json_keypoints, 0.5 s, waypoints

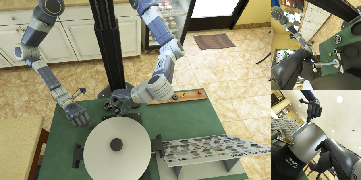R 569 -82 185, 68 41 -61, 39 50 77, 30, tips 15 15 124, 15 78 125, 7 44 74, -10 40 66, -21 39 59. L 543 58 276, 33 -46 -83, 82 58 0, 18, tips 15 -24 124, 15 -71 126, 6 -43 72, -10 -41 63, -21 -39 56. Base. Camera 830 113 807, -59 4 -81, 10 100 -2
{"right": {"points": [487.4, -131.6, 258.4, 558.7, -94.7, 165.7, 578.5, -69.6, 204.6], "thumb": [14.6, 15.4, 124.3], "index": [14.8, 77.6, 125.2], "middle": [6.6, 43.9, 73.9], "ring": [-10.1, 39.9, 65.9], "little": [-21.3, 38.6, 59.0]}, "left": {"points": [503.4, 113.2, 375.6, 558.1, 69.0, 276.6, 527.3, 47.3, 276.4], "thumb": [15.1, -24.1, 124.2], "index": [14.9, -70.5, 125.6], "middle": [6.1, -42.9, 72.3], "ring": [-9.8, -40.8, 62.6], "little": [-21.3, -38.8, 56.4]}, "base": [0.0, 0.0, 0.000]}

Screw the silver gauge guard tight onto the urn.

{"right": {"points": [486.5, -130.5, 258.9, 557.8, -93.7, 166.3, 577.6, -68.7, 205.0], "thumb": [14.7, 16.2, 124.2], "index": [14.8, 77.2, 125.2], "middle": [6.6, 43.9, 74.0], "ring": [-10.2, 39.8, 65.9], "little": [-21.2, 38.9, 58.2]}, "left": {"points": [471.8, 49.7, 375.6, 538.8, 74.2, 277.2, 541.4, 36.2, 276.9], "thumb": [14.9, -24.5, 124.2], "index": [14.7, -70.0, 125.6], "middle": [6.1, -43.3, 74.0], "ring": [-9.8, -40.3, 65.9], "little": [-21.4, -39.5, 59.0]}, "base": [0.0, 0.1, 0.000]}
